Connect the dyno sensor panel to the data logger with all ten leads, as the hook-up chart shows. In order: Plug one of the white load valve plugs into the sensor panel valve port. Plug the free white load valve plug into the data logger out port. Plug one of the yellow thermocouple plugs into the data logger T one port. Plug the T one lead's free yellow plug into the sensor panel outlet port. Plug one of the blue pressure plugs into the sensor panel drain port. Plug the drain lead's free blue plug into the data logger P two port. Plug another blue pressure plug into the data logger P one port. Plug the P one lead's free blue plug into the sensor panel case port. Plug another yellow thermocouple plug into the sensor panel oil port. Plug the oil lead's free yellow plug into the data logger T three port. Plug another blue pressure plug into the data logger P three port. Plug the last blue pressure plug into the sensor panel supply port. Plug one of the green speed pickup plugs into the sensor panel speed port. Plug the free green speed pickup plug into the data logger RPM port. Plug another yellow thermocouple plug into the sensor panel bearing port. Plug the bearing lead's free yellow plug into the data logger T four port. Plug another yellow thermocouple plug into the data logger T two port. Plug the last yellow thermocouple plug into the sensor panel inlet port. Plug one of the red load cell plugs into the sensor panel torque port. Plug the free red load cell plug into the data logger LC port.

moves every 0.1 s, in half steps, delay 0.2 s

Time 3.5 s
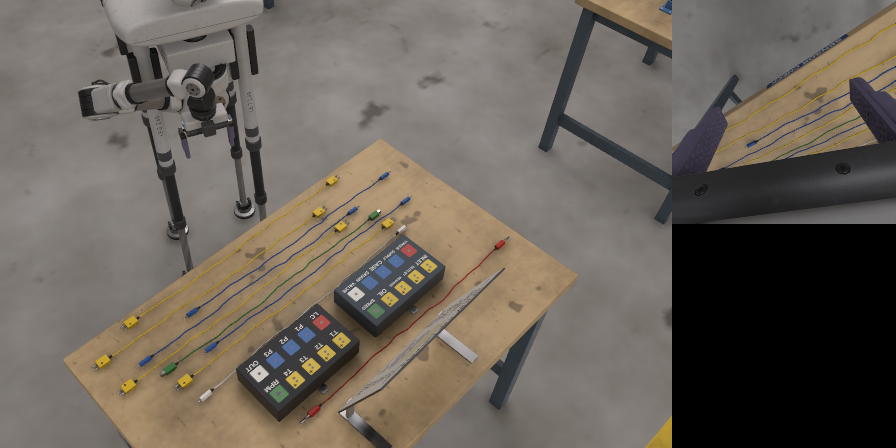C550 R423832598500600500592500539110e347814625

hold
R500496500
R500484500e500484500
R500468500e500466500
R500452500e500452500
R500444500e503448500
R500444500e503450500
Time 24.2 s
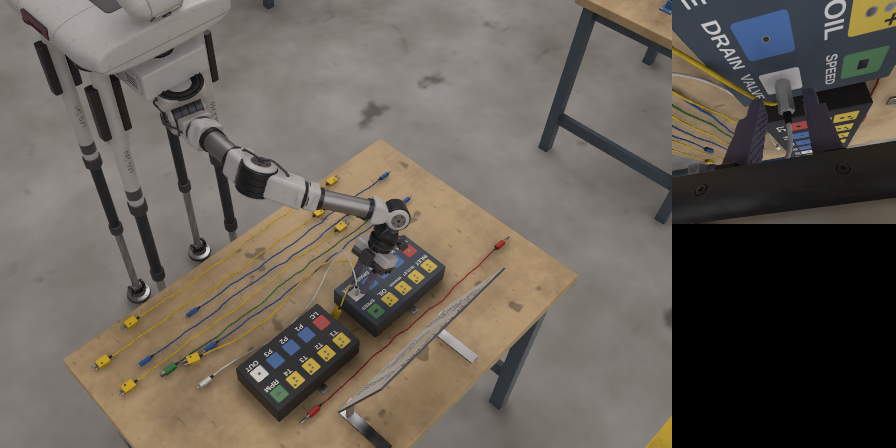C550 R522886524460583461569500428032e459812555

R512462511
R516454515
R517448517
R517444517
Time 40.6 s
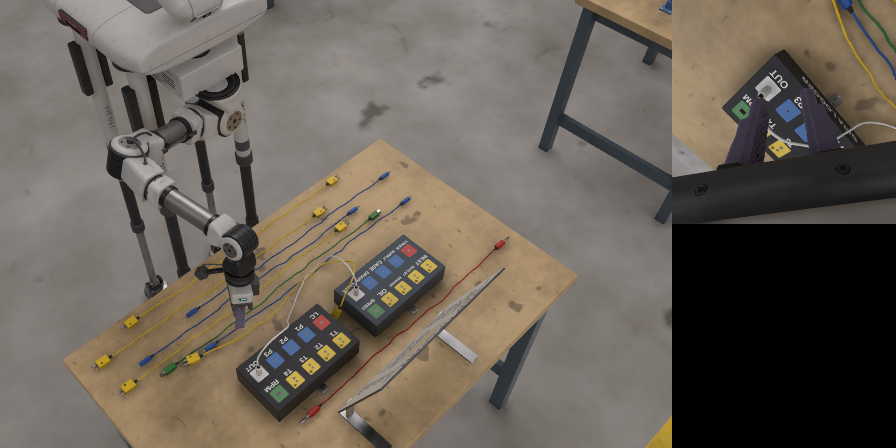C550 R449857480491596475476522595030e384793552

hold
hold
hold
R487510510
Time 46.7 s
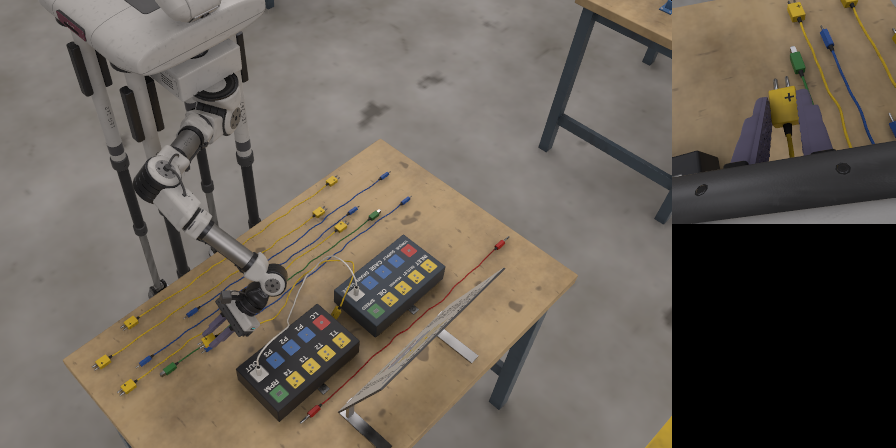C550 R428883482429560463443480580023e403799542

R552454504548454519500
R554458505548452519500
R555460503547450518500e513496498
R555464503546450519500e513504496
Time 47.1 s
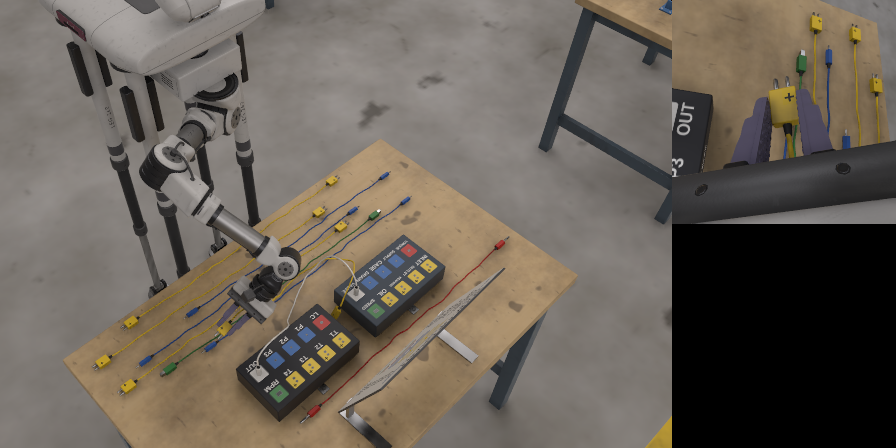C550 R439871483433564462427450547023e408791544

R555470503544450518500
R557472505544448518500
R558474503543448519500
R558476503543448519500
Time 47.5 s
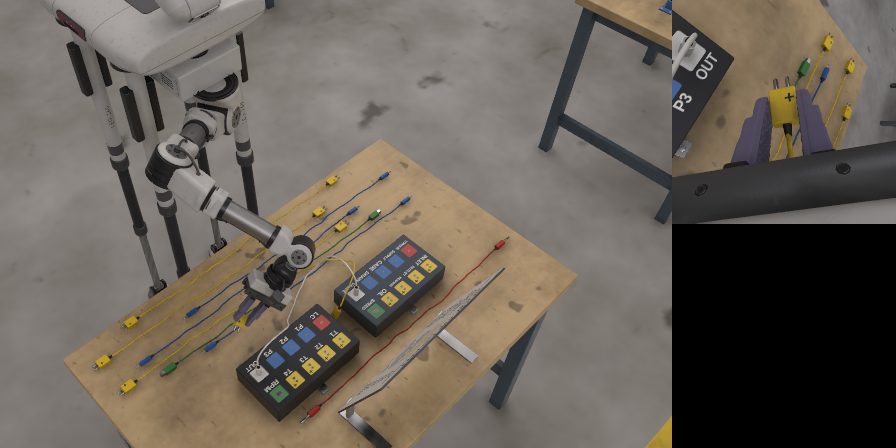C550 R451863484438568462427431496023e412790543

R561482503543448519500
R561484503543446519500
R562488505540444519500
R562490505538444518500
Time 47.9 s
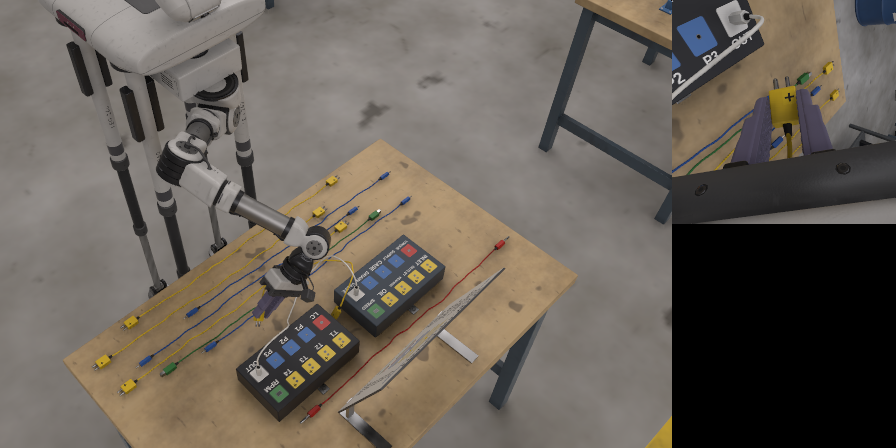C550 R463858485442572461446431452023e418788543

R565494505537444519500
R567498503537444519500
R568502505537444519500
R571506505537442519500
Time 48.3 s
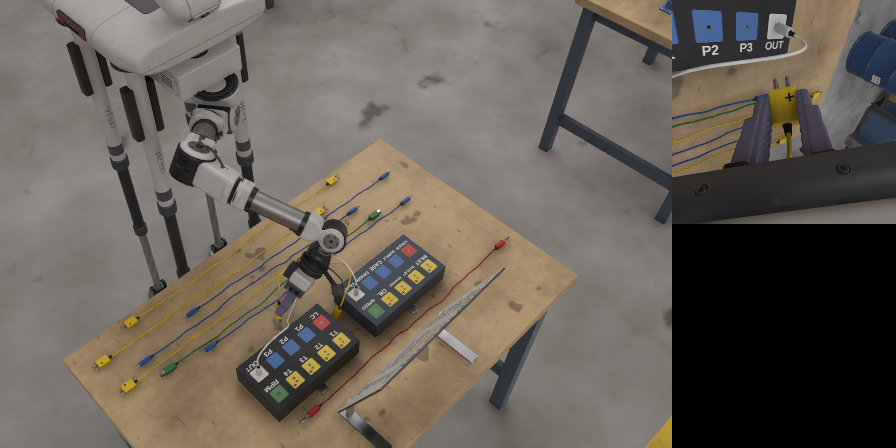C550 R475856486447575461480444420023e426788543

R571512505534442519500
R574520505534442519500
R574530505531442519500
R576540505531444519500
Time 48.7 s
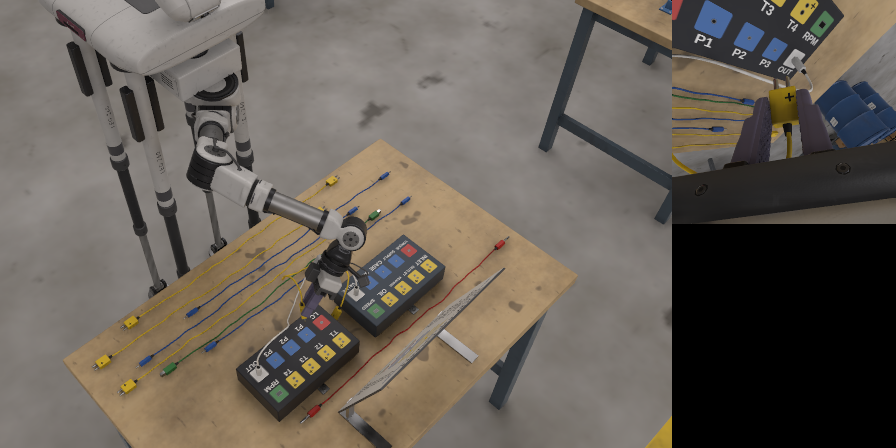C550 R488857487451578461516464408023e435791542

R571556505529448517500
R564566503524454515500
R547574504516468510500
R531572502507482504500
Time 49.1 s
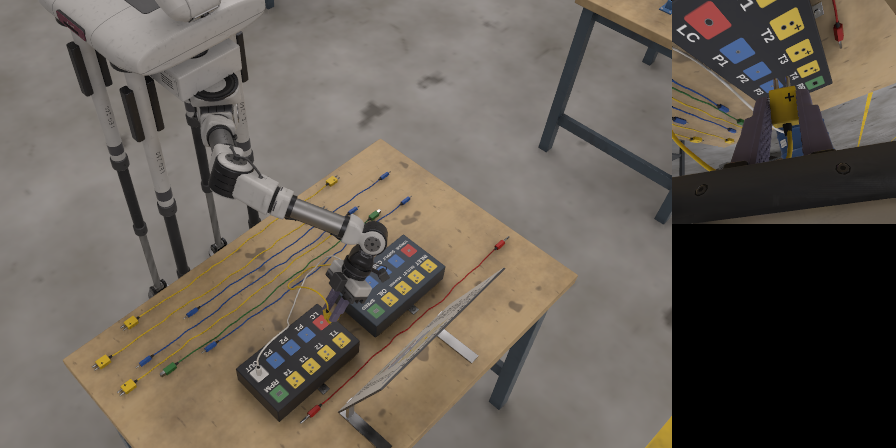C550 R504865488456581461557492419023e447798542

R516558501
R508540500
R503520500
hold
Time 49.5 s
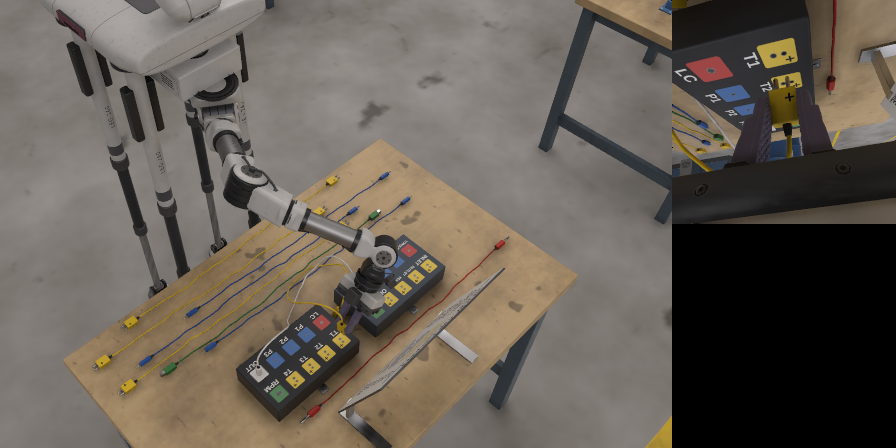C550 R511878488458582461570501428023e454806542

hold
hold
R499506499500500503500
R496510499500500506500
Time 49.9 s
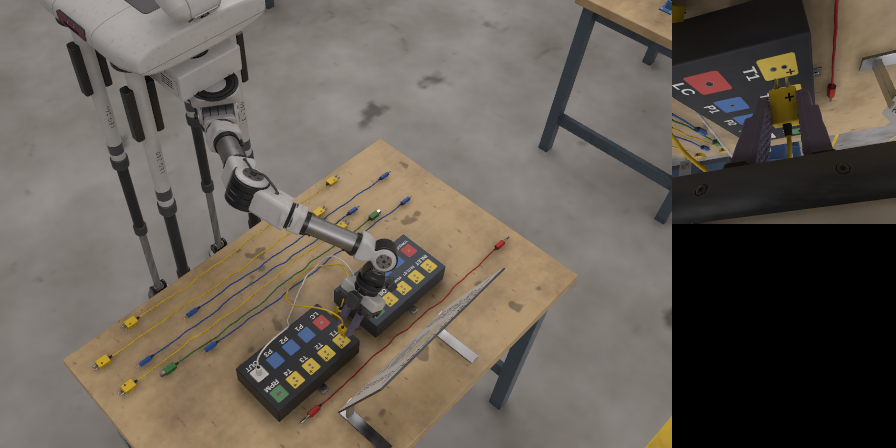C550 R512881488459582460570500428023e454808541

R496516499
R499516499
R499520499499500501500
R500522500
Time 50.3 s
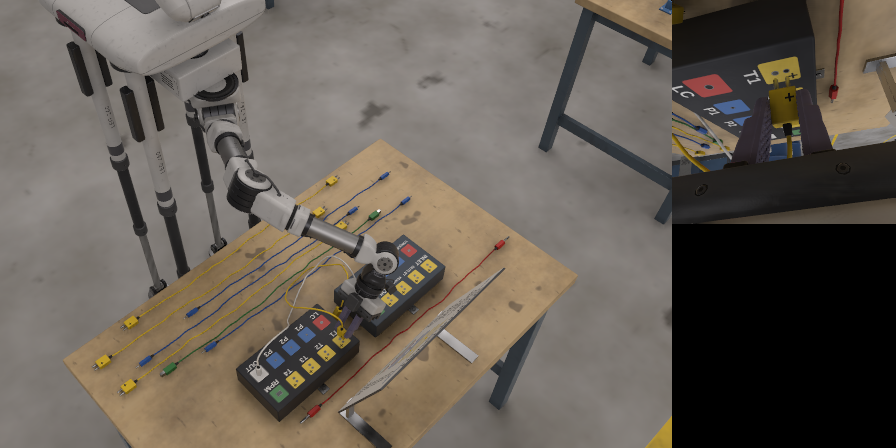C550 R511883488457581460570502428023e455809542

R500524500
R500528500
R500532500
R499534501
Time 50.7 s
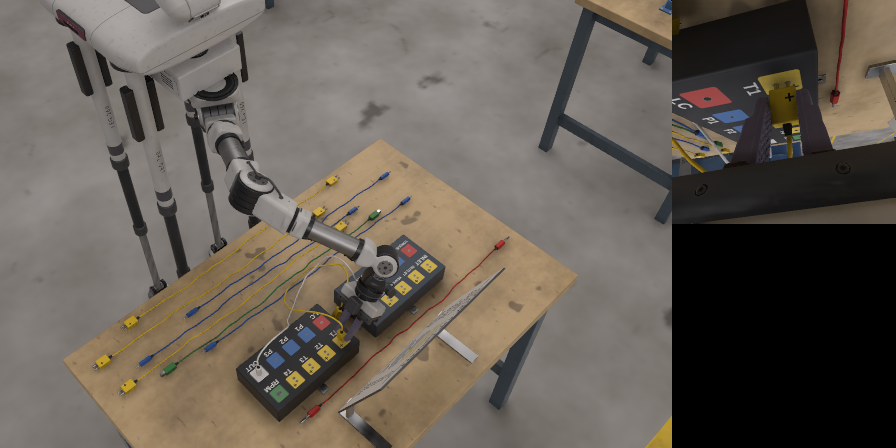C550 R511887488456580459570502428023e457811542

R500532500
R500526500
R500516500
R499506501
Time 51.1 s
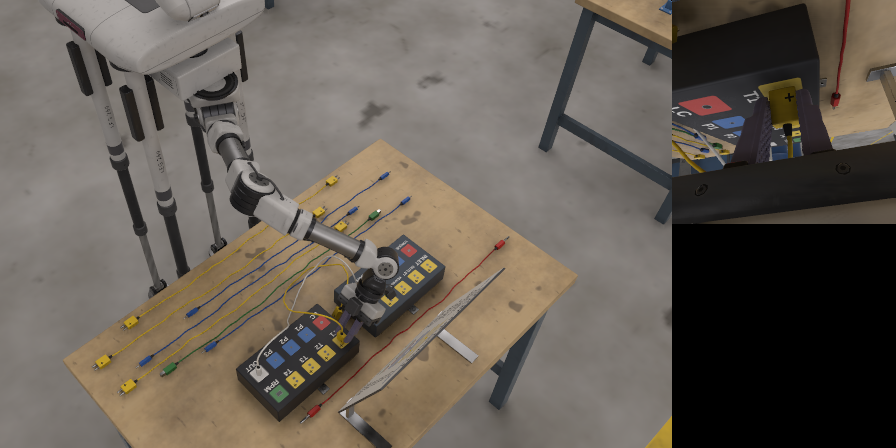C550 R511889488456580459570501428023e457813542

R499500501
R500496500
hold
hold
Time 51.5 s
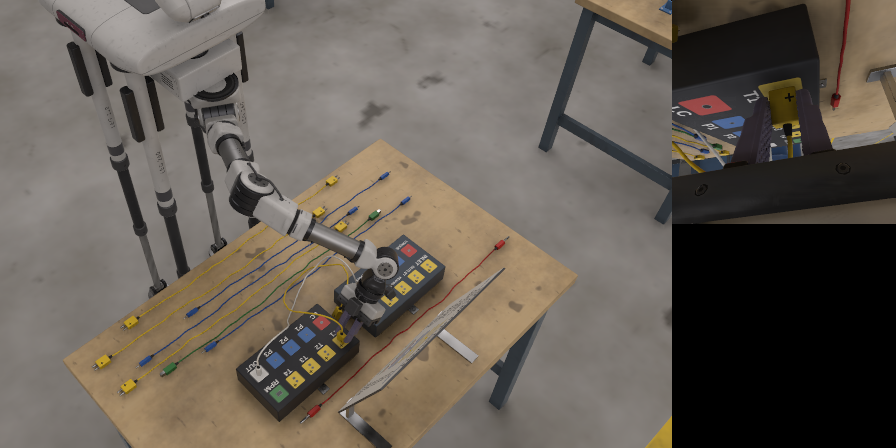C550 R511889488456580459570502428023e457812541

hold
R500496500500500500516
hold
hold
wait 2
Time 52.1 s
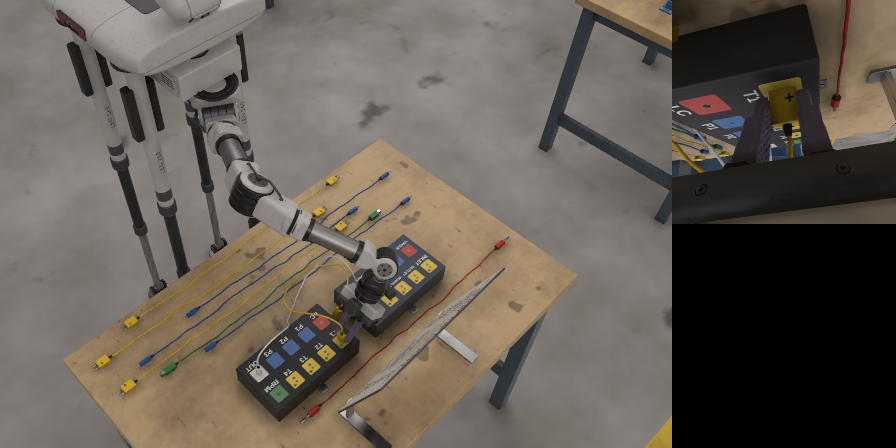C550 R511889488456581460570502428023e456812541

hold
R501494504
R506480508
R513460513
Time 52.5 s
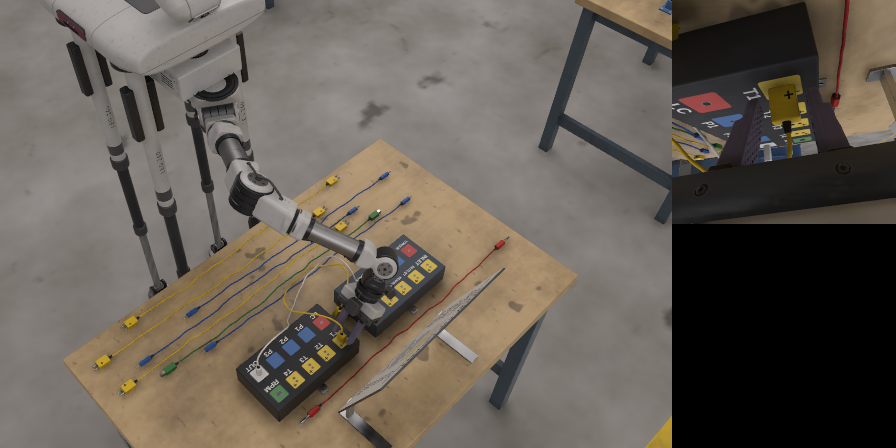C550 R511888488456581460570502428039e456812541

R519442518
R522424527499502499500
R523406534496506496500
R520404542488518486487
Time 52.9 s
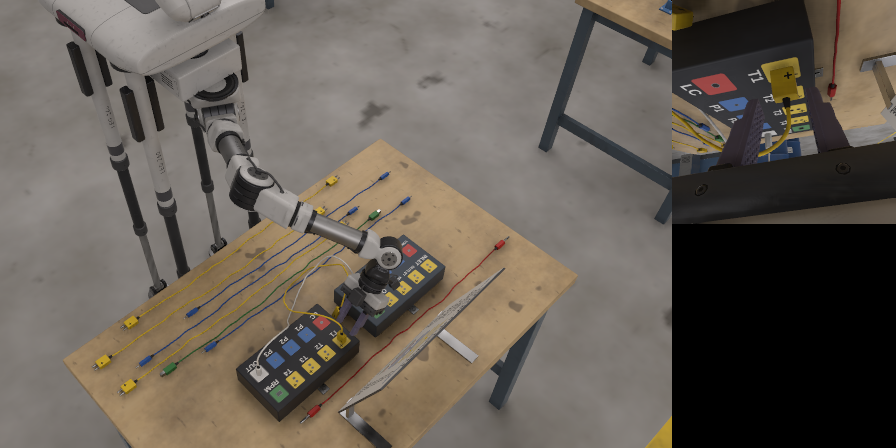C550 R513881490456581460570502428039e457808542

R515414548480532475500
R508430549473544468500
R502442549470550462500
R501454551471550461500
